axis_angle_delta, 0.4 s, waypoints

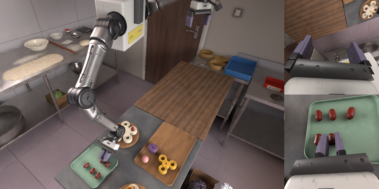R 171 -584 828, -7 -82 -56, -100 9 0, 20. L 449 -8 1462, 0 -2 -100, -68 -74 2, 94. Base. Camera 563 -977 1740, -30 71 -64, 91 41 3

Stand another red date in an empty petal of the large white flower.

right position: 0.0 0.0 0.6; rotation: 0.14 -0.99 0.00 1.8; gripper: 1.6
left position: 0.0 0.0 0.0
base: -0.1 0.0 0.0
